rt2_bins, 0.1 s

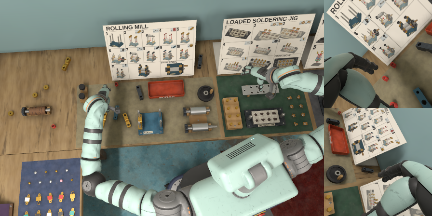R 411 -265 272, 0 -1 -100, 94 34 0, 81, tips 13 -10 103, 18 89 104, 3 90 105. L 604 316 149, -1 -1 -100, -94 34 1, 81, tips 13 10 103, 17 -88 104, 3 -90 105. Base. Camera 97 266 1364, 30 -12 -95, -37 -93 1

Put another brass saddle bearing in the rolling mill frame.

0 128 128 128 128 128 128 0 128 128 128 128 128 128 128 128 128 142 140 125 142 123 128 0 128 128 128 128 128 128 128 128 128 128 128 128
